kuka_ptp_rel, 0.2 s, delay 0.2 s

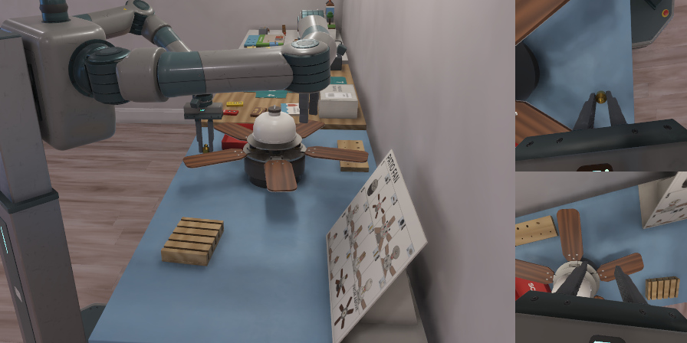R joints 96 52 -89 99 -85 95 115, 616 -335 274, 0 1 -100, -93 -38 0, 66. L joints 95 22 -122 107 -95 60 -50, 540 84 59, 0 0 -100, -70 71 -1, 25. Torso joints 717. Base. Camera -436 -1312 771, 59 68 -43, 75 -66 -1

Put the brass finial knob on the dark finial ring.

R: PTP_REL {A1 0.90, A2 0.73, A3 -1.63, A4 -0.12, A5 0.25, A6 -0.93, A7 0.91}
L: PTP_REL {A1 3.08, A2 -3.18, A3 1.98, A4 -2.70, A5 5.03, A6 1.85, A7 15.27}
L: GRIP(0.0)
